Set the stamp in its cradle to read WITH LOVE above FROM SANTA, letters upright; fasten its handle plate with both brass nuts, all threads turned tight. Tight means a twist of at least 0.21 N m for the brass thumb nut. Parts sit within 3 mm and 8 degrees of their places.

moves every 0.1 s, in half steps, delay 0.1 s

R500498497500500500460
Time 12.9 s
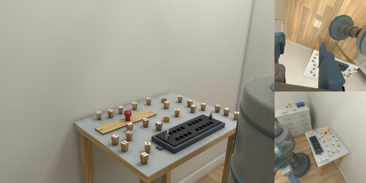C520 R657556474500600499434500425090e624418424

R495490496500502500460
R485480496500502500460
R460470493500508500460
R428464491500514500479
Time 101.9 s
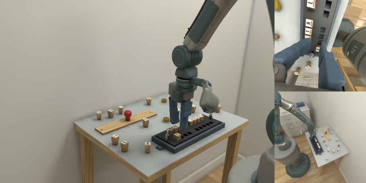C520 R542610459502600498556497417029e574472410

R532486623502564499500
R531490626502564499500
R531494626503564500500
R531498626504564499500
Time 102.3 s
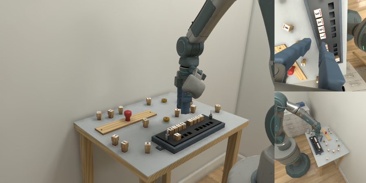C520 R548607484501600497514497401029e575477423

R531498626503566498500
R530500625503566498500
R529504623504564499500
R528508619504560499500
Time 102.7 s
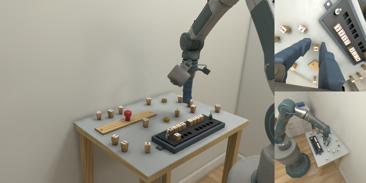C520 R554607511500600498467498406029e576486439

R527510610504556499500
R521514589503546498500
R514518566502536499500
R507520537503520500500
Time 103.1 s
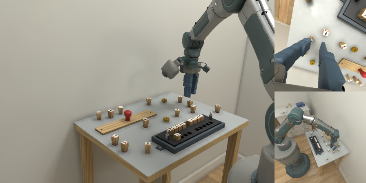C520 R560609534501600498432499427029e578499453

R502520513
hold
R499502498
R499498498
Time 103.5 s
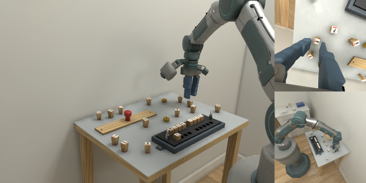C520 R561614539500600499426500433029e578504458

hold
hold
hold
hold
R500508497
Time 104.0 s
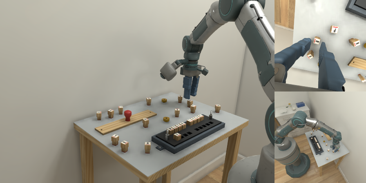C520 R561614539500600500426500433029e578504458

R500520497
R503530498
R503530498
R503524500
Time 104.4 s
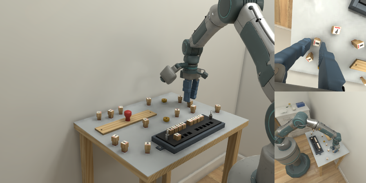C520 R561619540500600499426500433029e578505459

R503512500
R503504500
hold
hold
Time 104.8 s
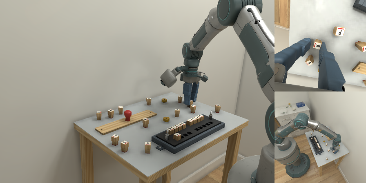C520 R561622540500600500426500433029e578507460

R500496497500500500471
hold
hold
hold
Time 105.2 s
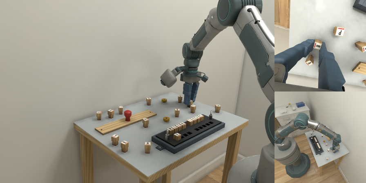C520 R561622540500600499426500433019e578508460

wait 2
R500482497
R500464497
R500446493500502500500
R495440484500508500500
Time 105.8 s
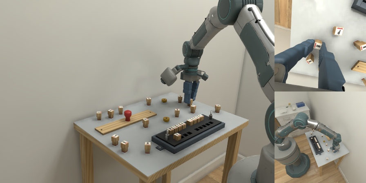C520 R562619540500600499426500433019e578506459

R487446452500526500500
R479458418500544500500
R472470389500560500500
R469480374498568501500
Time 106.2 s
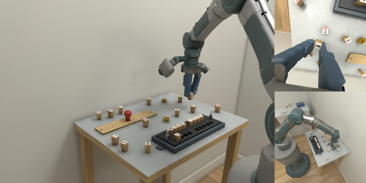C520 R559609531500600500415500447019e578496451

R467486368498572501500
R468490367498572501500
R468492367498572501500
R467496368498574501500
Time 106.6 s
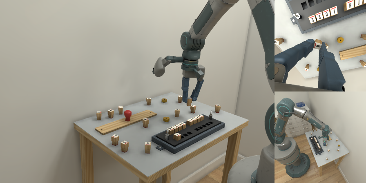C520 R553606504500600501400500495019e576482433

R467500368500574503500
R466502371500572503500
R470504378498566501500
R473510393498558501500
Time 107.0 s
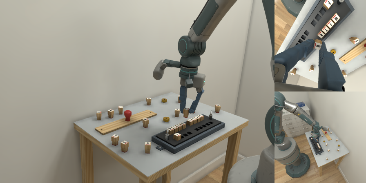C520 R546606477499600502412498547019e576473416

R480520420498544501500
R488526447498530501500
R494528475
R498524491
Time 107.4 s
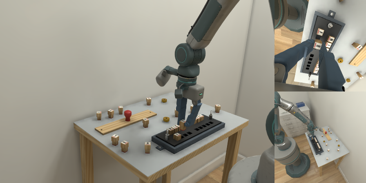C520 R541610460499600502432498573019e575471409

R499514498500500500500
R500504500
hold
hold
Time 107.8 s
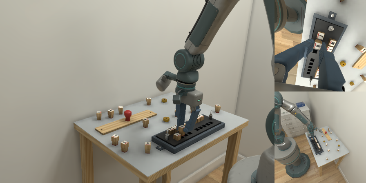C520 R541614459499600502433498574019e573472411

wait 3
R499502498
R499506498
R500506500
R500504500
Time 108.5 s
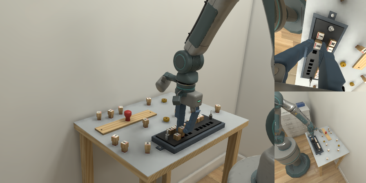C520 R541615459499600502433498574019e572472412

R500504500
R500506497
R500510497
R502510499
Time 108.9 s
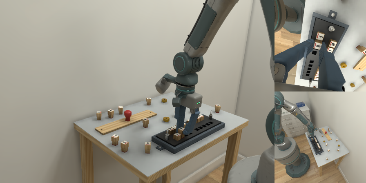C520 R541616459499600502433498574019e571473413

R502506499
hold
hold
R500502497
R500508497
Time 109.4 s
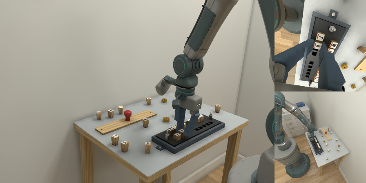C520 R541618459499600502433498574019e571474414

hold
R500502500500500500510
R502498499500500500505
hold
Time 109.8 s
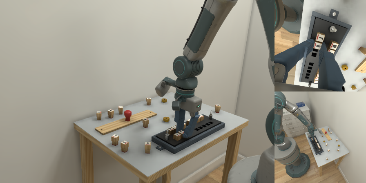C520 R541619459499600502433498574022e570474415

hold
hold
hold
hold
R499496498
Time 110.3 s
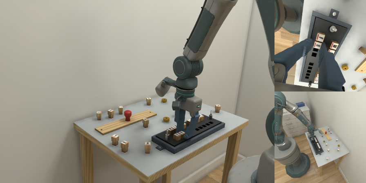C520 R541619459499600502433498574024e570474416

R499492498
R500480500
R499468498500502500505
R488454491500510500500
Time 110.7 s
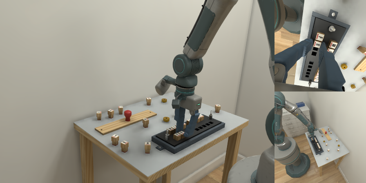C520 R541617459499600502433498574024e571474414

R472448483500522500500
R442456466500544500500
R415470449497566500500
R402488441497576500500
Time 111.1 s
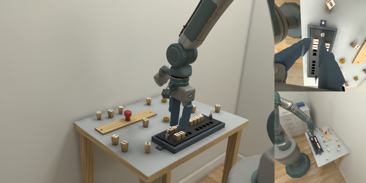C520 R532608454500600502452498588029e572471407

R407502445497574500500
R425518456497558500500
R446526468498542501500
R471528481498524501500
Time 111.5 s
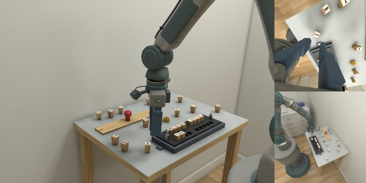C520 R514609444501600501498499600029e563472404

R491522492
R502512499
hold
hold
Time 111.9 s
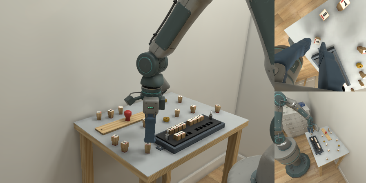C520 R512613443501600500505499600029e559475406

R502500499
hold
hold
hold
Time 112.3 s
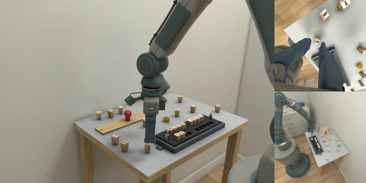C520 R512614443501600500505500600029e559475406

hold
hold
R503498500
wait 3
R503510500
R503522500
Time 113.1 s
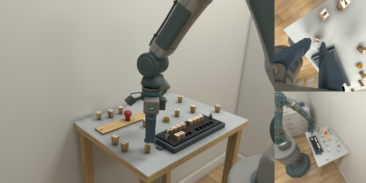C520 R512614443501600500505500600029e559475406

R502530499
R502528496
R501522494
R501512494
